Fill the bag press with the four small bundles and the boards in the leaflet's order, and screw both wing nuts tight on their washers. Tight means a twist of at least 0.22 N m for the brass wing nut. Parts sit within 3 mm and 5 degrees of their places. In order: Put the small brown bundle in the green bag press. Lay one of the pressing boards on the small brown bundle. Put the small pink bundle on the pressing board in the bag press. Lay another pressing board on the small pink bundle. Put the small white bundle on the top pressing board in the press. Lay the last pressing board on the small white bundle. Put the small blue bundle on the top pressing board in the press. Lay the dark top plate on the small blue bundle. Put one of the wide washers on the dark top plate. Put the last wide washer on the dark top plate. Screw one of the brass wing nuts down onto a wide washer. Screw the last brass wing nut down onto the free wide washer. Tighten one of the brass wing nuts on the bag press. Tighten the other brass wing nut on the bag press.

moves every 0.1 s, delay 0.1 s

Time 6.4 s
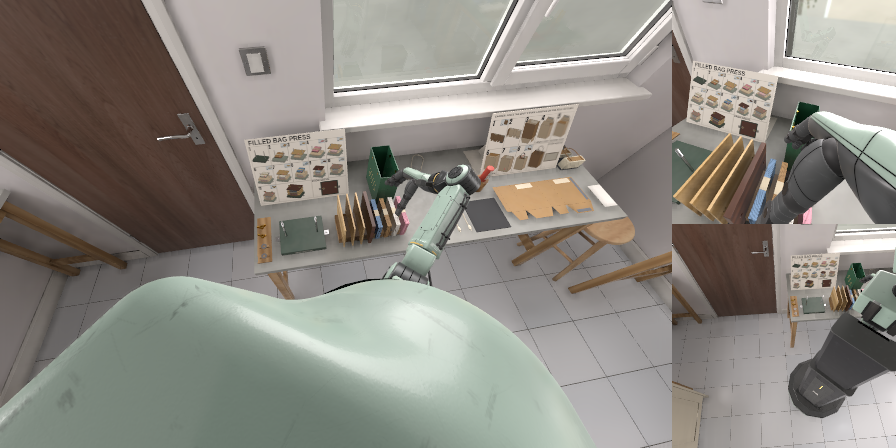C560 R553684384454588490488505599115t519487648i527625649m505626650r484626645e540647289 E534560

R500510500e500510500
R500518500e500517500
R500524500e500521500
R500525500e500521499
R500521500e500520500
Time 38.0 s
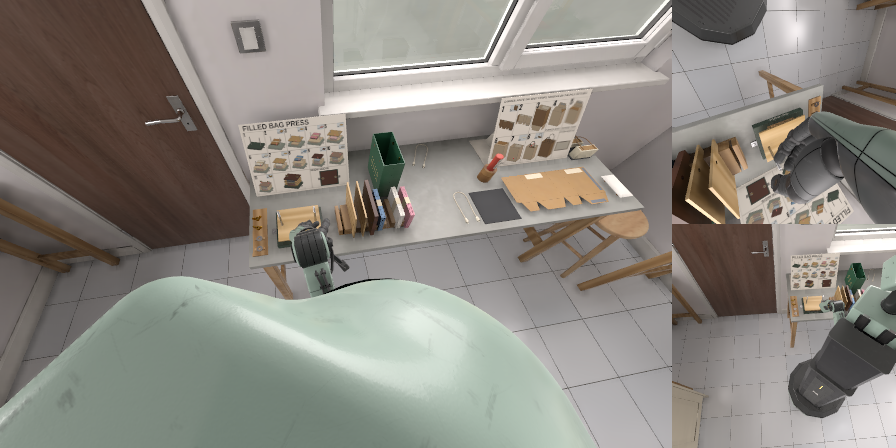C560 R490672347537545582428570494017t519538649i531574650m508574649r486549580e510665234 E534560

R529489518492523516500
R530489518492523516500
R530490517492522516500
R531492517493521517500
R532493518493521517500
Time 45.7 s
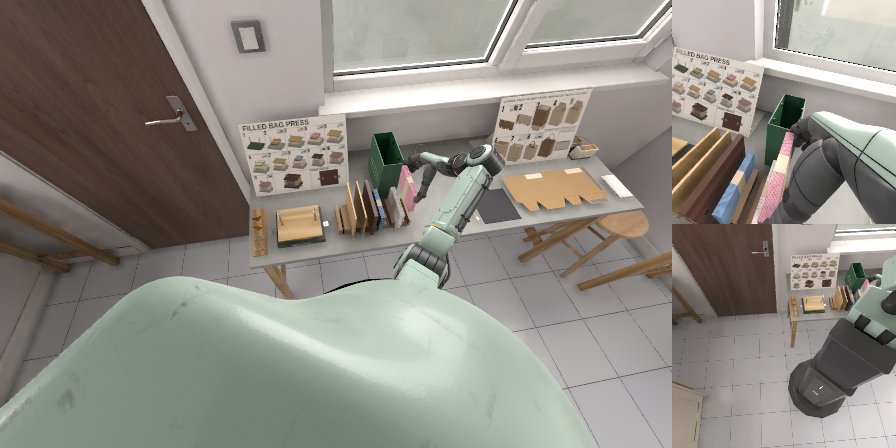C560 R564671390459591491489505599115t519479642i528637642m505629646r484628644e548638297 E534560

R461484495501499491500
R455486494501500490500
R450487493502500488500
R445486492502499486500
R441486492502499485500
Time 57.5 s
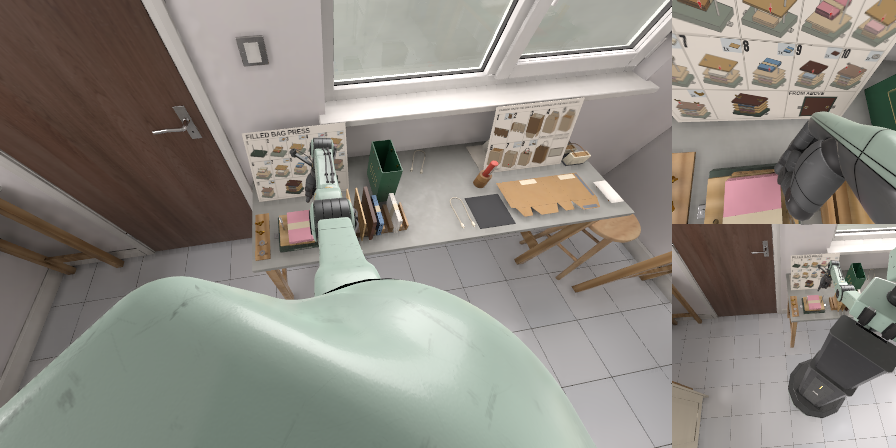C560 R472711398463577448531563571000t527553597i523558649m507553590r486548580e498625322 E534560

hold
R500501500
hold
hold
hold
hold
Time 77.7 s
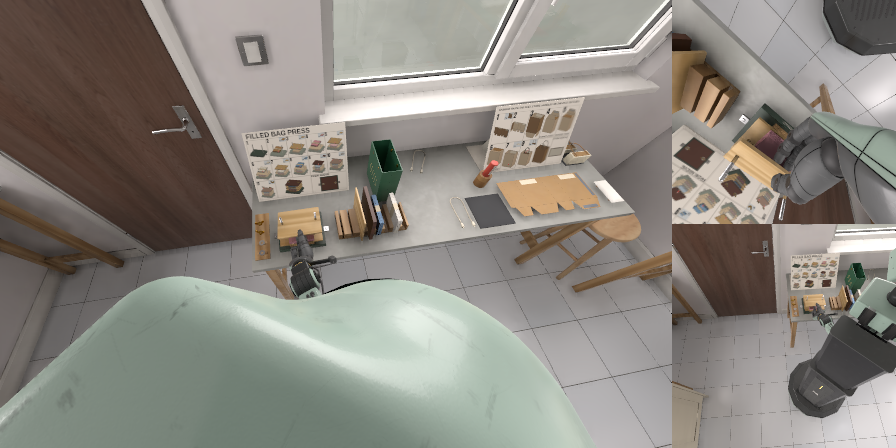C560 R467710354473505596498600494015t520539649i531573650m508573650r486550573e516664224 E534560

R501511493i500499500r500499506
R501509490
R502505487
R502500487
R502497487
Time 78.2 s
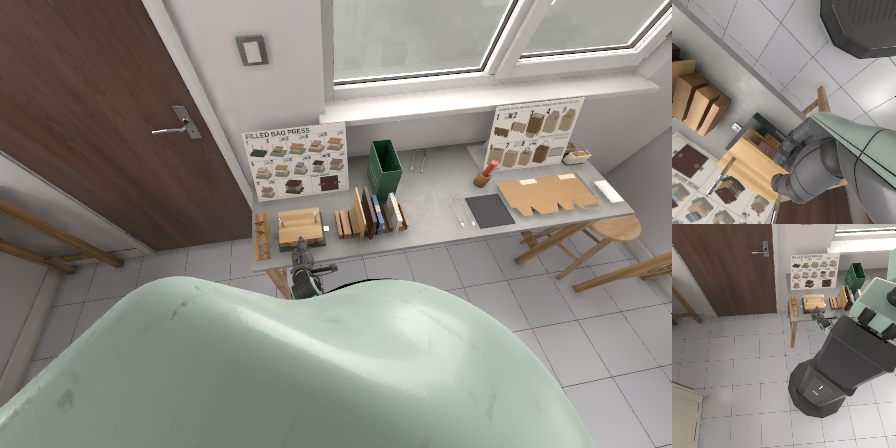C560 R468714349473505596498600494015t520539649i531573650m508573650r486549579e518663221 E534560

R502496489
R502496491
hold
R500499499
hold
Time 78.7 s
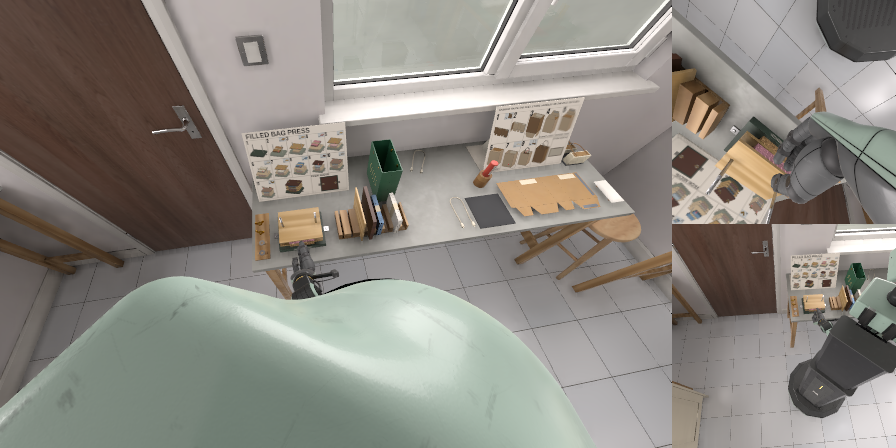C560 R469712345473505596498600494015t520539649i531572650m508573650r486549579e521662217 E534560

R500500500
R500498499
R501485495
R502471491499501501500
R503465490496508506500
R503465492493516511500
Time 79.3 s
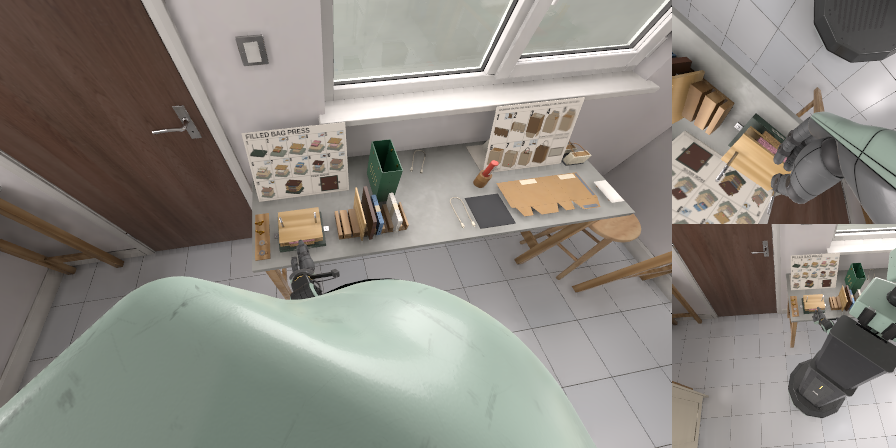C560 R469704342475507597496600492015t520539649i531572650m508573650r486549579e523661215 E534560

R505468496491520514500
R508472501490521516500
R513475505491522517500
R517477507491522517500
R520481510491522516500
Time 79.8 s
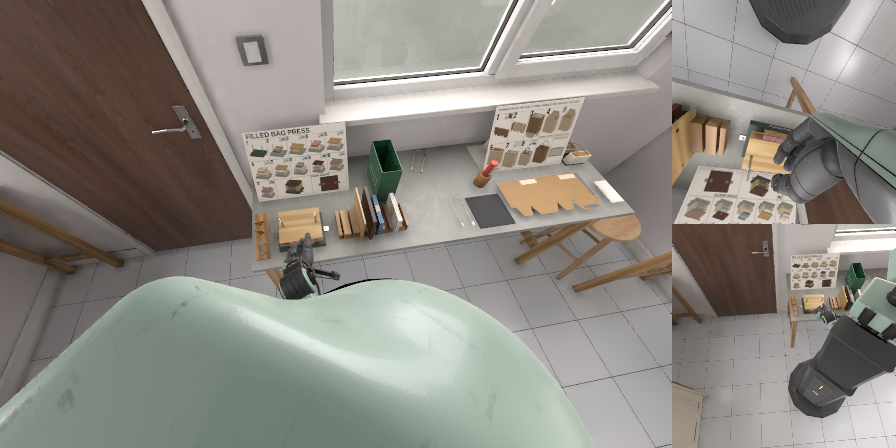C560 R476689341509522597464592483015t520539649i531572650m508573650r486549579e522662219 E534560

R522485512491522516500
R523487515491522516500
R523488516491522516500
R524489516492523516500
R525490516492523516500
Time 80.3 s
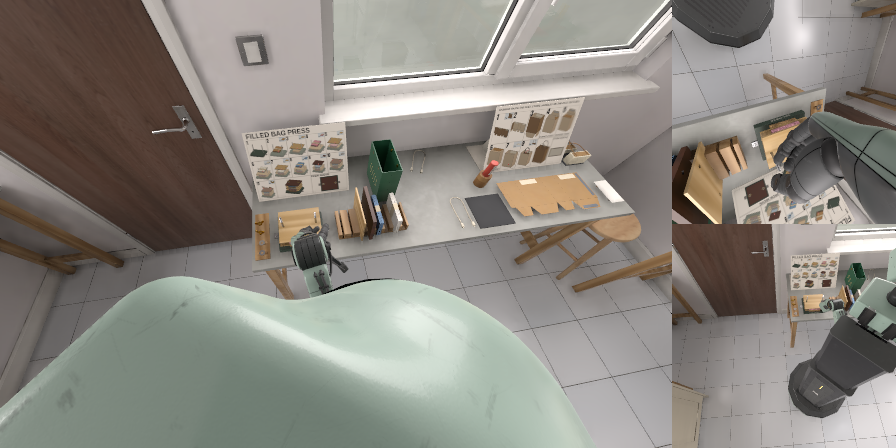C560 R489682348536545582432572490015t520539649i531572650m508573650r486549579e512665230 E534560

R525490516492522516500
R526490516492522516500
R526491517493522516500
R527492517493522515500
R528493517492522515500
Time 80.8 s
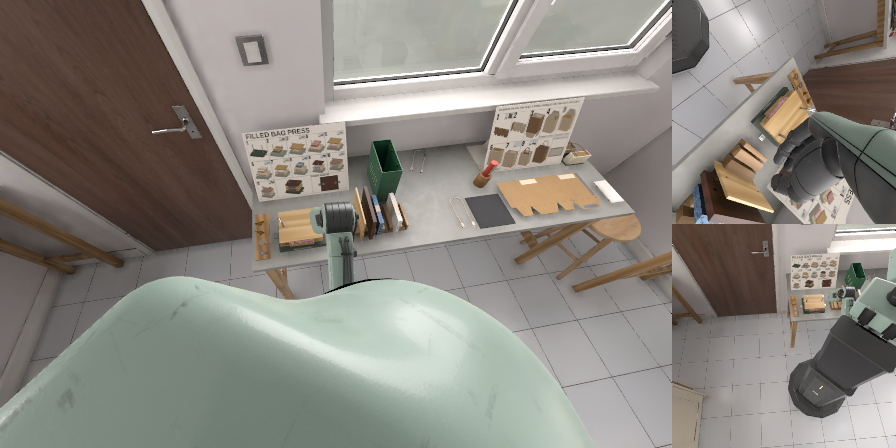C560 R504678356547569555413548515015t520539649i531572650m508573650r486549579e507665248 E534560

R528495517493522516500
R529498517493522516500
R530500517493522516500
R530502517493522517500
R530505517493521517500
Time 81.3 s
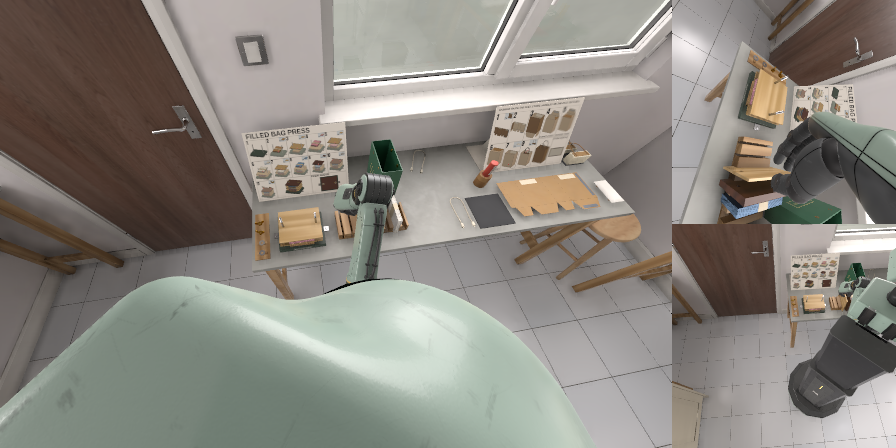C560 R521677365537591521416522550015t520539649i531572650m508573650r486549579e514661269 E534560

R530507517494521516500
R531509516494521516500
R531510516494521517500
R531510516494521517500
R532511516494521517500
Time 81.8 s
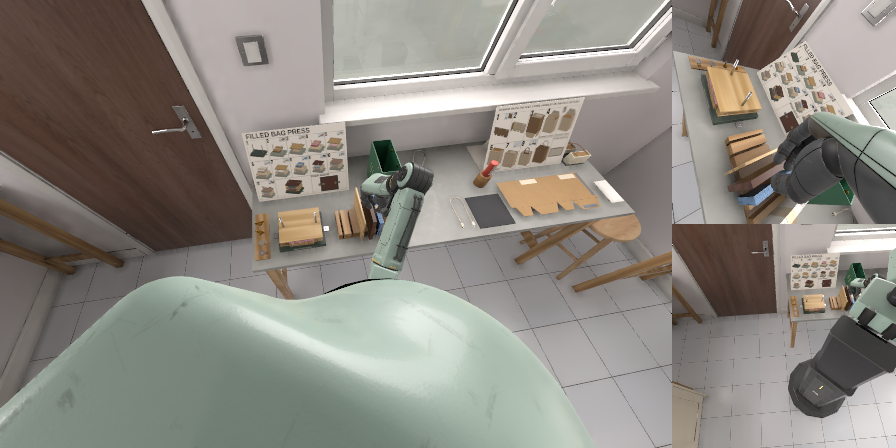C560 R536682372512599500435508576015t520539649i531572650m508573650r486549579e522657278 E534560

R532512515494521517500
R532513515493521517500
R533513516494520517500
R533513516494520518500
R532513514494519518500
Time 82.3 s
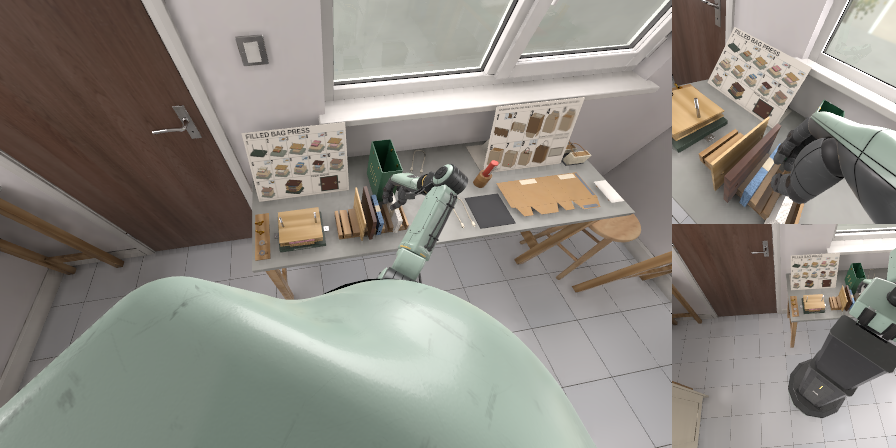C560 R552689381475596488468503595015t520539649i531572650m508573650r486549579e535650287 E534560

R527511511495516514500
R519508508497511509500
R509504505499506504500
R502502501
hold
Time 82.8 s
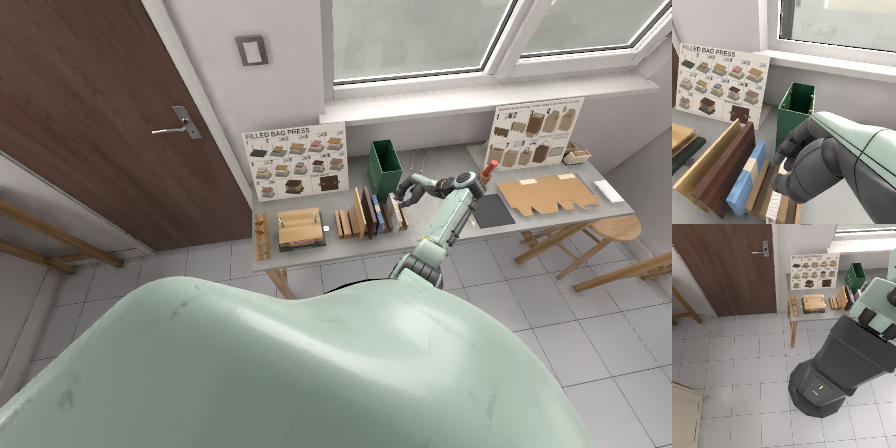C560 R561693385454588489488507599015t520539649i531572650m508573650r486549579e545643293 E534560

hold
Ri500501500
Rt499491502i501514501m500505501r500500502
Rt499466502i501542498m500524501r500501515
Rt499440492i500561488m499557492r497530547
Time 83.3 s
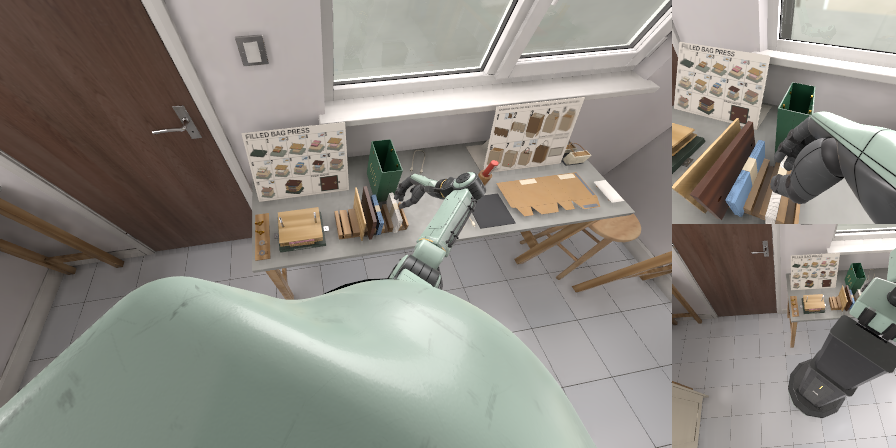C560 R561693385454588489488506599026t519534650i532581651m508577650r486549581e545643292 E534560

Rt498434480i498560479m497568481r496582549
Rt498454479i495536482m497553478r497600523
Rt500476483i496518488r501575493
Rt502492492i498509493m499510492
Rt502496495r501510494
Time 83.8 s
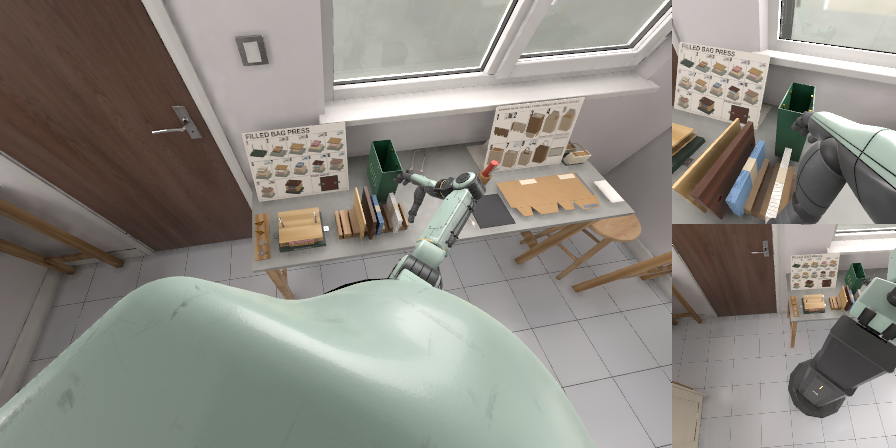C560 R561693385454588489488506599115t518459629i528651629m505653629r483651625e545643292 E534560

hold
R500501501t500505504i500499502m500498502r500499501
R500506503t500509509i500495505m500495505r500495505
R499512505t500512510i500491508m500492508r500492508
R499519507501500501500t500505504i500489509m500490509r500490510
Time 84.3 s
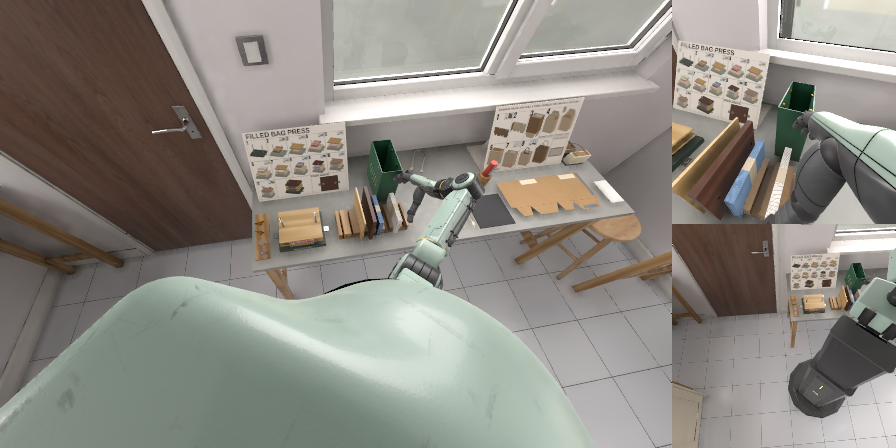C560 R561695386454588489488506599115t519463633i528651630m505652630r484653626e545643293 E534560

R499522508t500502502i500495505m500495505r500495504
R499523507i500495504m500495504r500495504
R499522505t500501501r500496503
R500521503m500497502r500497503
R500519502t500502501
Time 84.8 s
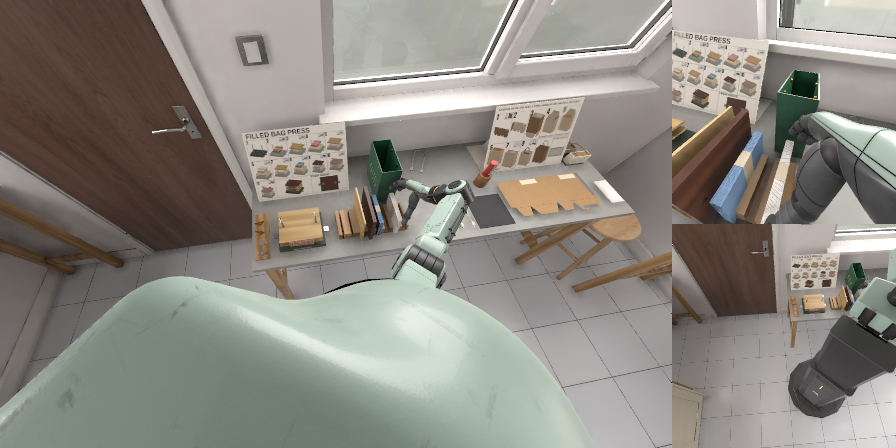C560 R561707389453588489488506599115t519468637i528642638m505643639r484643635e547639297 E534560

R500515501t500502501
R500511500t500502501i500497502m500498501
R501505500t501500500i499500500m500501500
Rt500500499i500501500m500501500
R500500500
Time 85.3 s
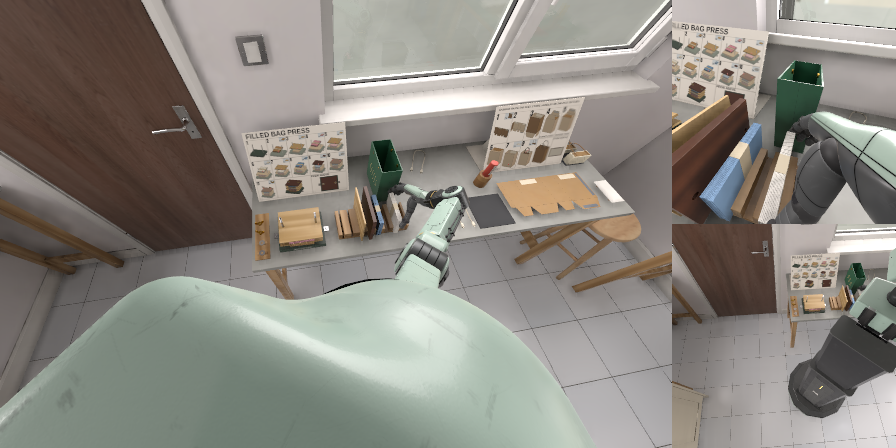C560 R561713390453588490488505599115t520471638i527640639m505641640r484642635e549636299 E534560

hold
Rt501501501i500497502m500498502r500498502
Rt502505503i500494504m500494504r500494504
Rt501508506i500494504m500491506r500491506
Rt500510507i500499501m500494504r500494504
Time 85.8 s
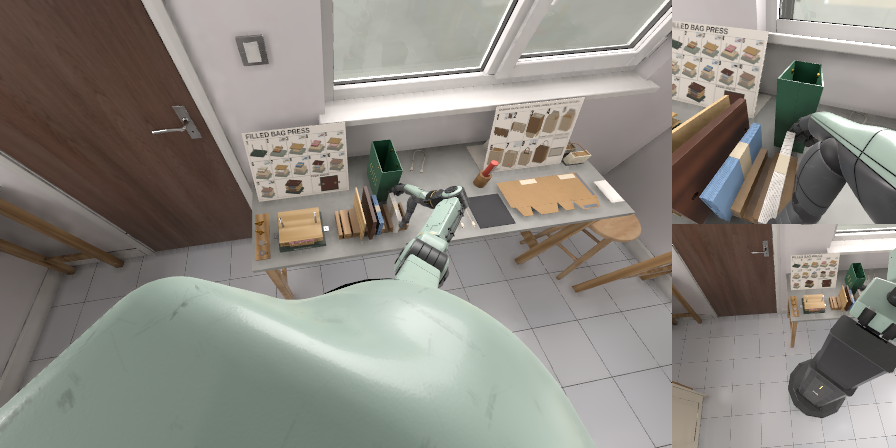C560 R561713390454588490488505599115t519473639i528638641m505638643r484638638e549636299 E534560

Rt500499500m500495503r500495503
Rt500499497i499495502m500500499r500496502
Rt500503499i499491504m500499499
Rt500510503i499489504m500498500
Rt500512505i500492503
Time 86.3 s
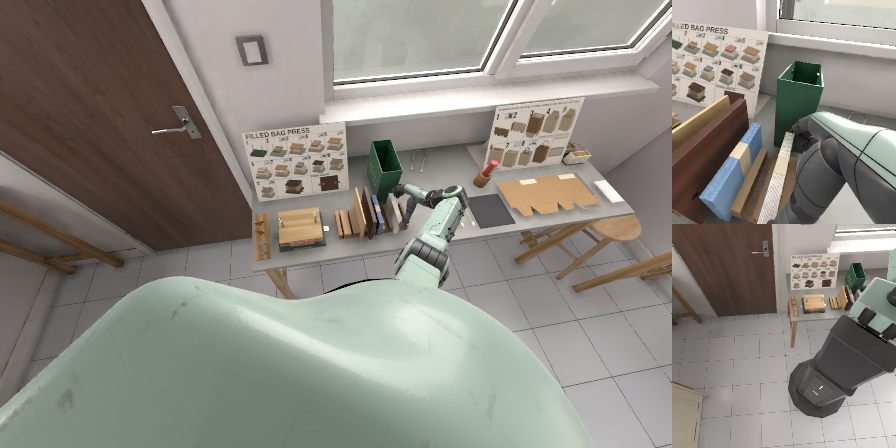C560 R561713390454588490488505599115t519476640i527635643m505632645r484631643e549636299 E534560

Rt500512504i500490504m500496502r500498501
Ri500489504r500497502
Ri499488505m500497501
Rt500507502i499488505
hold
R500499500
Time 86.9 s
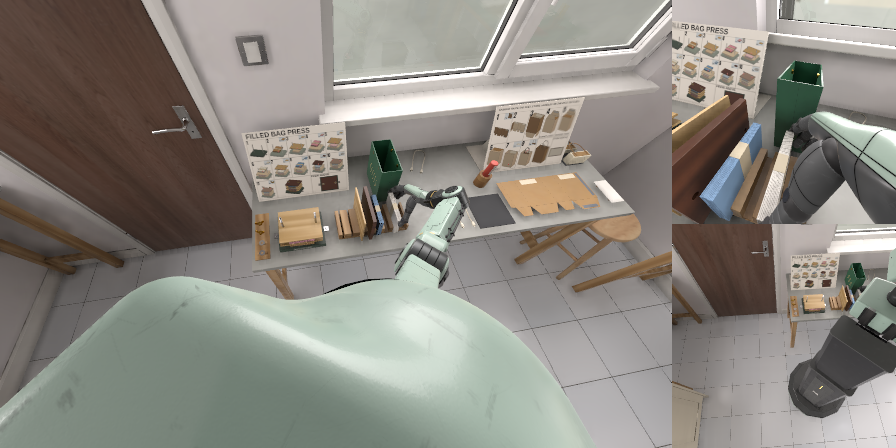C560 R561713390454588490488505599115t520480643i528638642m505627647r484628645e549636299 E534560

R500497501
R500494501
R500490500
R500482499
R500473500
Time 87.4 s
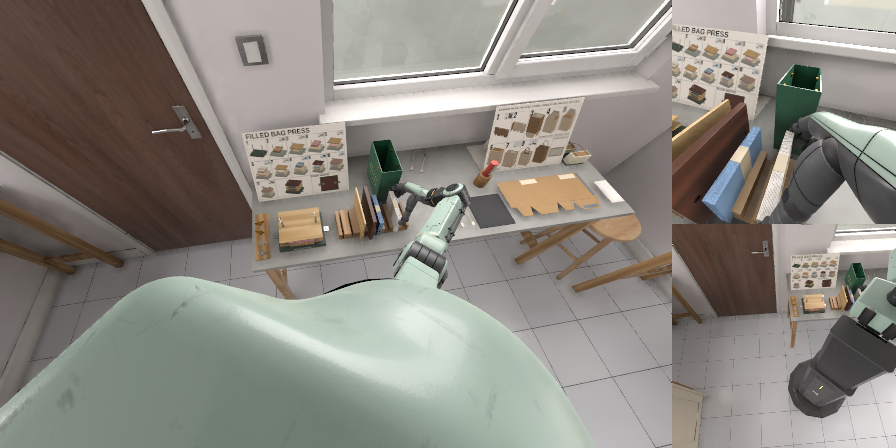C560 R561710390454588490488505599115t520480643i528639642m505628647r484628645e548637298 E534560

R500462500t499505501i498485506
R499454500
R493454499500500499500
R487457498500500497500
R479465497500499494500
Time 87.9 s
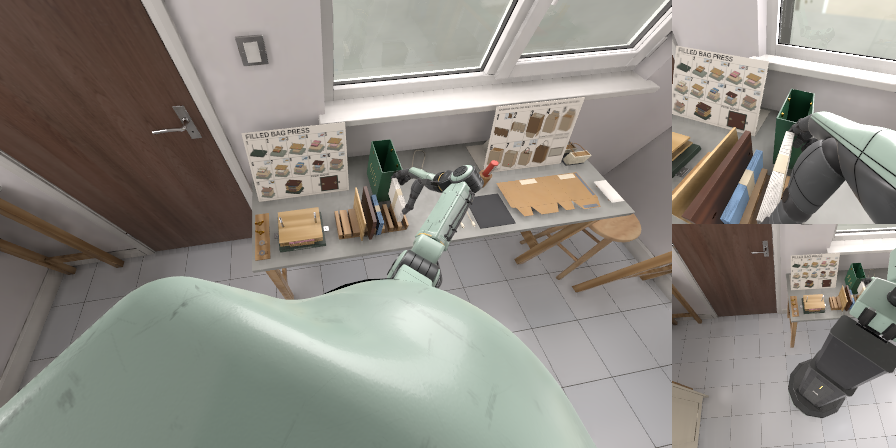C560 R558685390457590491489505599115t520480642i528638642m505627647r484628645e543643294 E534560

R471474496501499492500
R465481495501499491500
R461483494501499489500
R454483493502499487500
R449484493502499485500
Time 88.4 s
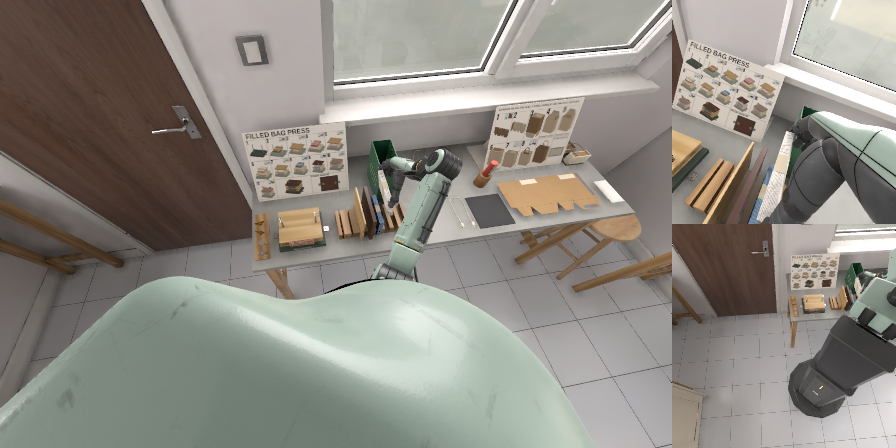C560 R542675387473596493490504599115t520480642i528638642m505627647r484628645e532650289 E534560

R447487492502499484500
R446490492503499483500
R449494492503499483500
R453499493502500483500
R454503493502500482500
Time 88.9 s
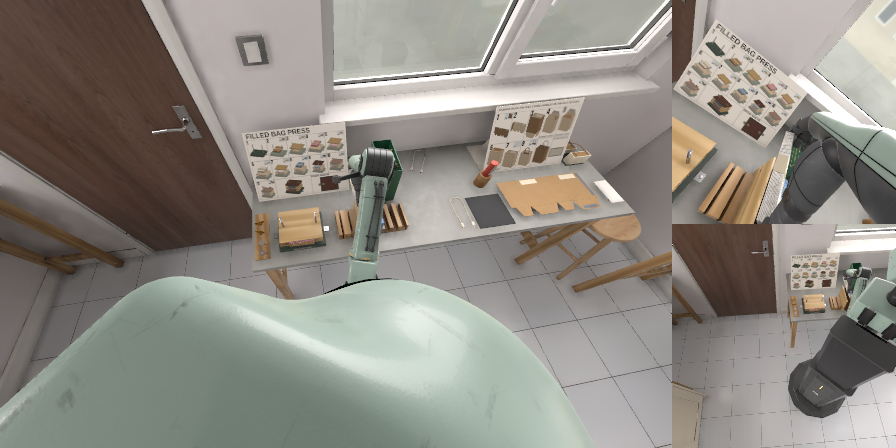C560 R515669383506600499490501599115t520480642i528638642m505627647r484628645e514657282 E534560

R455507493503499481500
R457510493503499481500
R458514493503500481500t498505501i500485506
R459516493503500480500
R458518493503499479500
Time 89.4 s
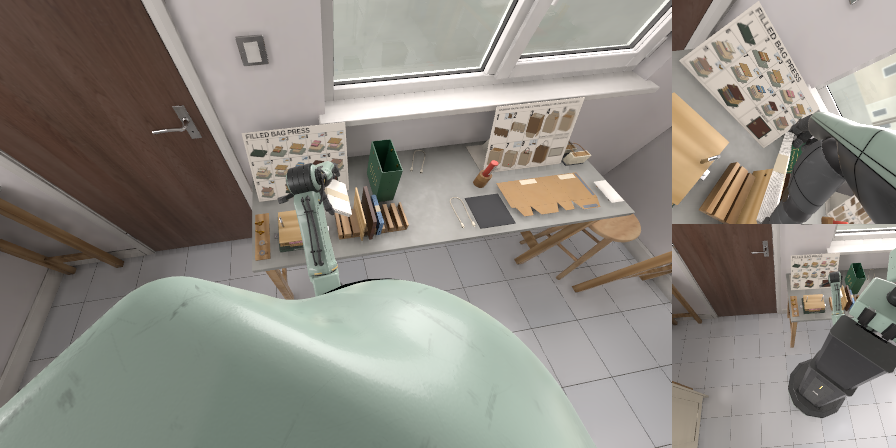C560 R492674379541591505491499600115t519479642i528638643m505627647r484628645e499659274 E534560

R456519493503499479500
R454519493504500478500
R457518493504500479500
R461518493503499480500
R464517494502499482500t500505501i498485505
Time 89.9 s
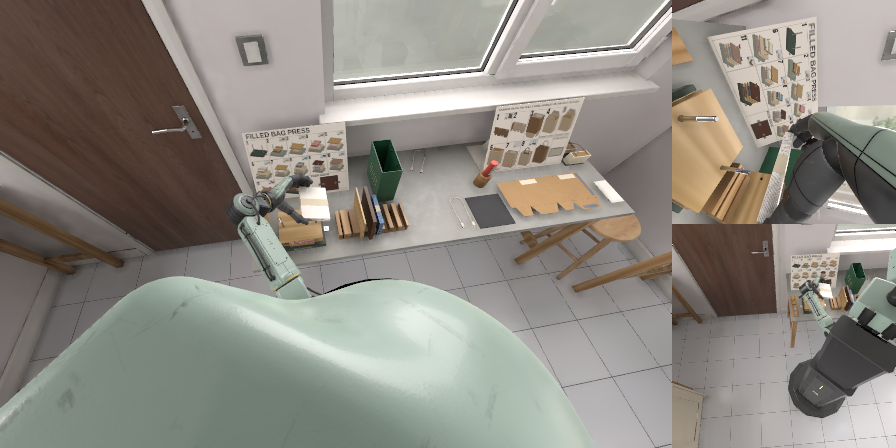C560 R470684375574566510490496599115t519479642i529637643m505627647r484628645e486658271 E534560

R467517494502499485500
R470517495502499488500
R479515496501499493500
R489511498
R497506499
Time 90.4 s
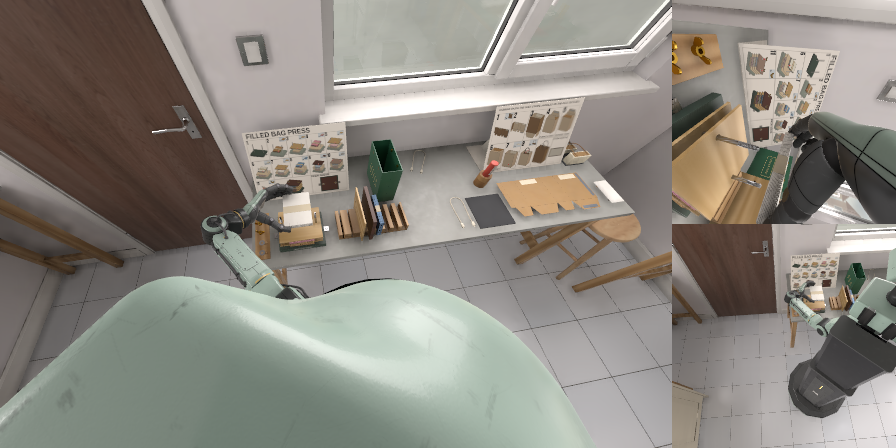C560 R455692372587547513487495599115t519478642i528636643m505627647r484628645e473653275 E534560

R500502499500500501500
hold
hold
hold
hold
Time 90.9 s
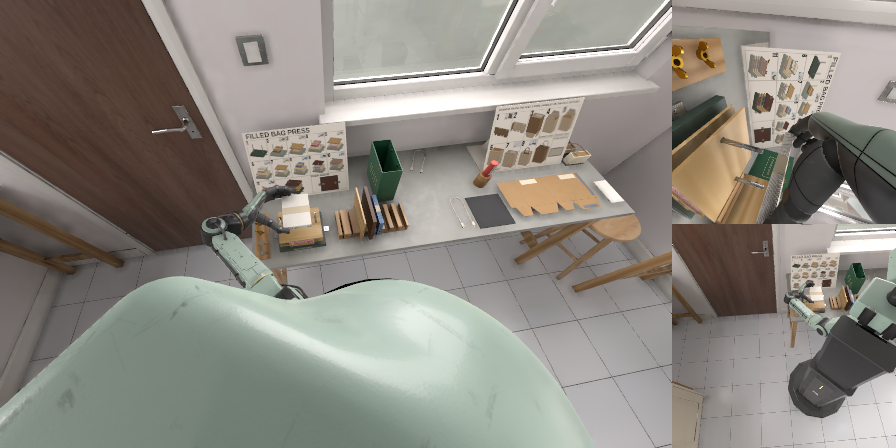C560 R455693372587548513487495599115t519478642i528636643m505627647r484628645e472652275 E534560

R501508500
R501517500501500499500
R500525500
R499532500
R500534500
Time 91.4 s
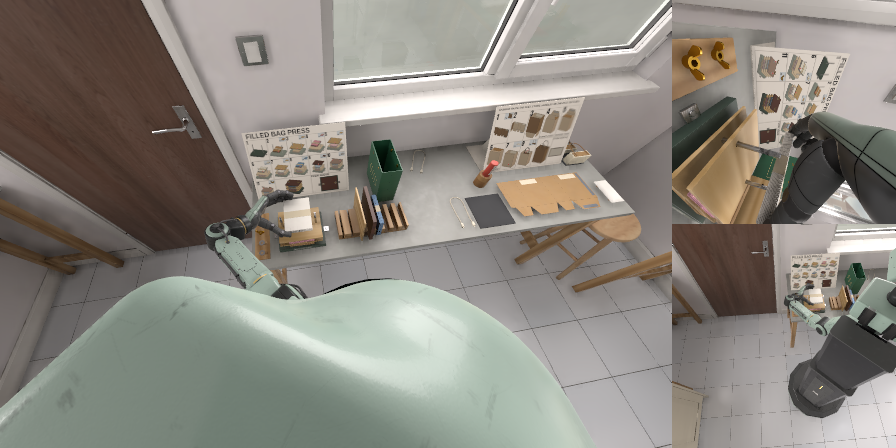C560 R455701372588546514488494599115t519478642i528636643m505627647r484628645e471652276 E534560

R500531500
R500522500
R500514500
R500507500
R500504500
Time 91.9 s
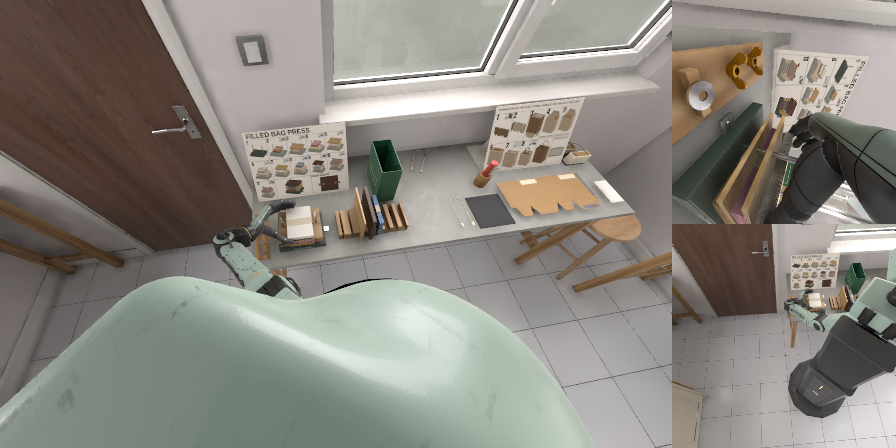C560 R455714372588546514487494599115t520478642i528635643m505627647r484628645e466647281 E534560

R500502500
hold
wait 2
Rt500503501i499489504m500501500
Rt500502501i499490504m500502500
Ri499491504
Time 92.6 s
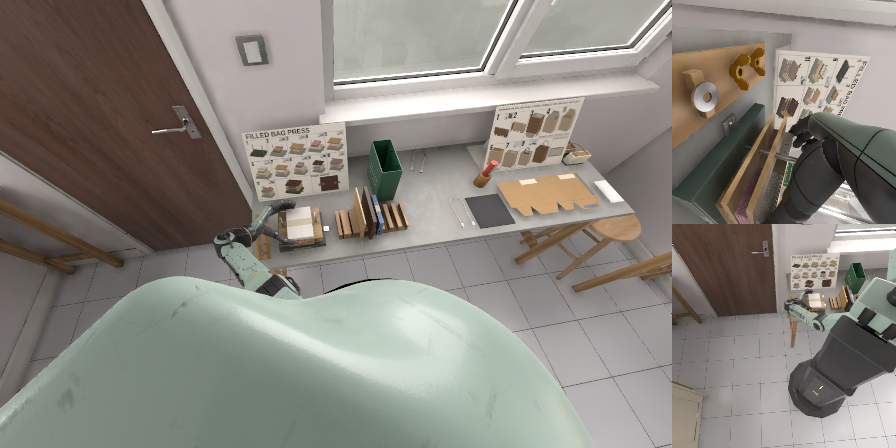C560 R455715372587547514487494599115t520477641i528635643m505628647r484628645e466647281 E534560

Rt499502500
Rt499502500
Rt501501501i499493503
Rt500501501i500498501
Rt500501501i500501500
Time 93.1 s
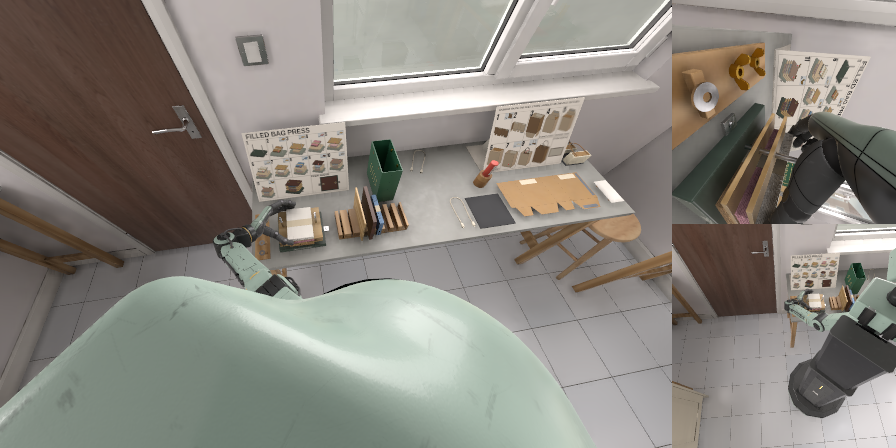C560 R455715372587547514487494599115t520475641i527636644m505629647r484628645e466647281 E534560

Rt500501500i500501499m500501499r500501499
R500500500t499500499i500500499m500502499r500502499
Rt499499499i500501499m500502499
Rt500497498i500504498m500504498r500504498
Rt499494496i500506495m500509494r500508495
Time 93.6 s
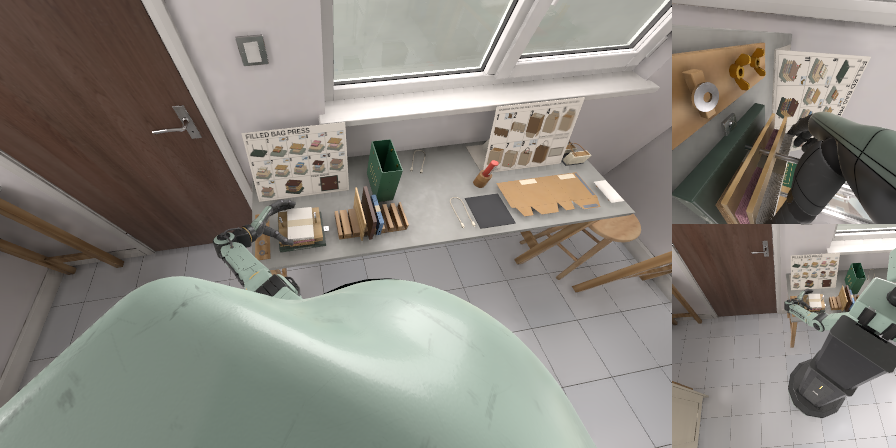C560 R455715372587547514487494599115t520475640i528638642m505631646r484629644e466647281 E534560

Rt498494497i500506495m500511493r500510493
Rt500496497i500503496m500509494
Rt501498499r500508494
Ri499500500
hold
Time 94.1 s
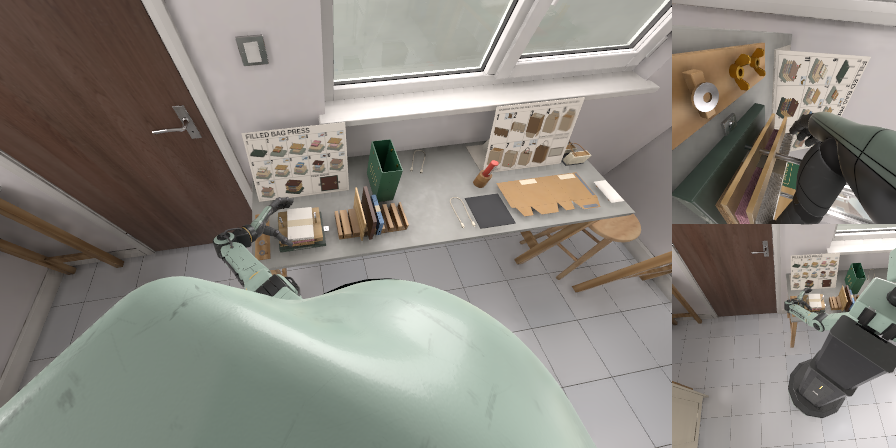C560 R455715372587547514487494599115t519469637i528643637m505643638r484642635e466647281 E534560

hold
R500490500
R500479500
R500469499
R501463500
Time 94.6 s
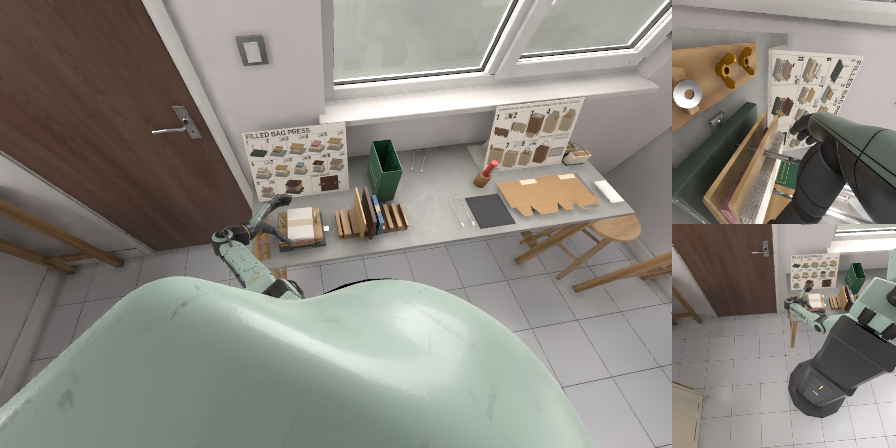C560 R455709372587547514487495599115t520469637i527644637m505643638r484644633e468649279 E534560

R500461500
R500462500
R500469500
R501478500
R501489500
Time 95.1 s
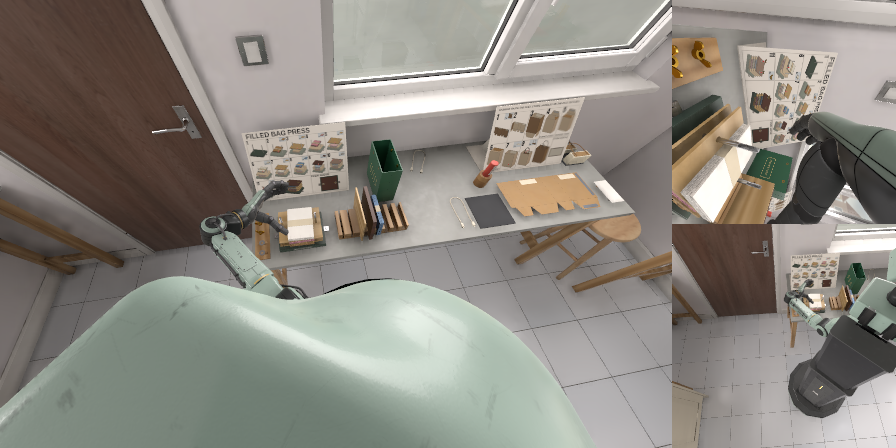C560 R455690372587547514487494599115t520469637i527644637m505643638r484644633e473653275 E534560

hold
hold
hold
R500510500500501500500
R501522500500502500500
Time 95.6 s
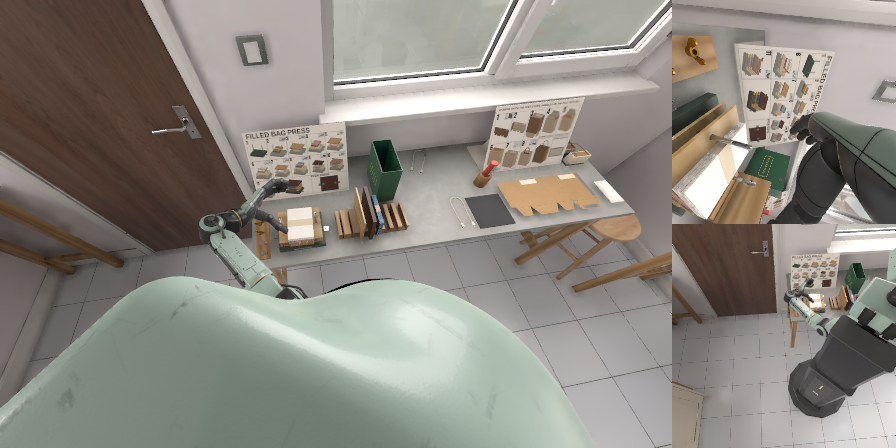C560 R455689372587547514488494599115t520469637i527644637m505643638r484644633e473653275 E534560

R502532501500503500500
R502538502500503500500
R502537501500502500500
R501533500499502500500
R501526500
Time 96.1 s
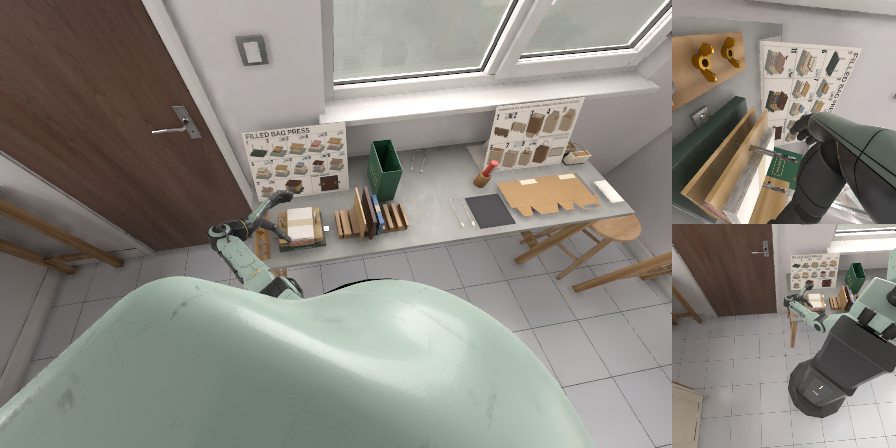C560 R456707372589546509493495600115t520469637i527644637m505643638r484644633e468649280 E534560

R500518500500500501500
R500513499
R500509500
R500505500
hold
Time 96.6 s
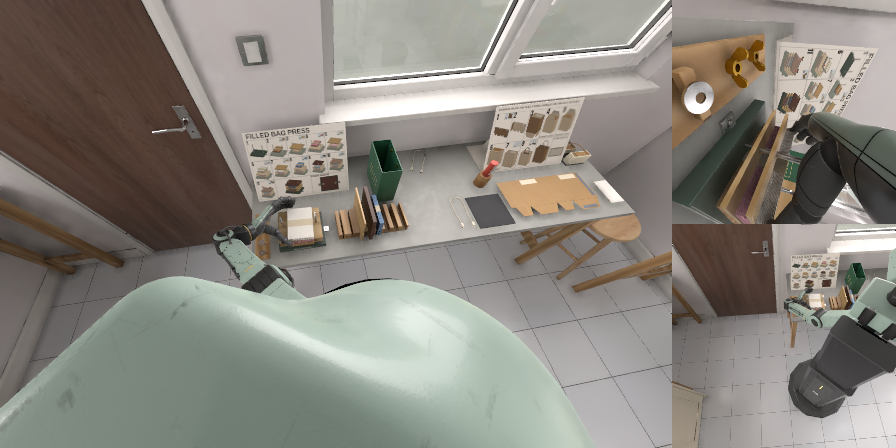C560 R456716372589546508493495600115t520469637i527644637m505643638r484644633e462643285 E534560

hold
hold
Rt500502501i500497502m500499501r500498501
Rt500506503i500494504m500495504r500495504
Rt500509505i500491506m500492506r500492506
Rt500510506i500490507m500490507r500490507
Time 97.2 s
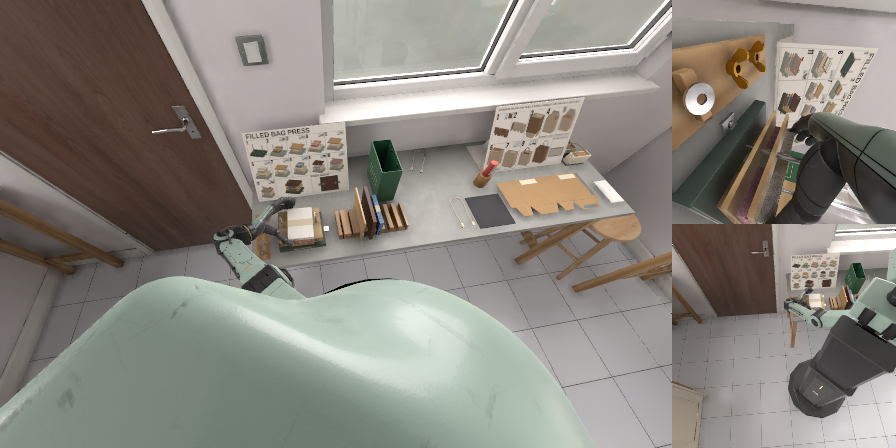C560 R456716372588546508493495600115t520472639i527639640m505640640r484641636e462643285 E534560

Rt500504503i500500499m500501499r500495504
Rt500499498i500499499m500503497
Rt501500499i500497500
Rt501502499i500495503m500498501r500499500
Rt500503501r500498501
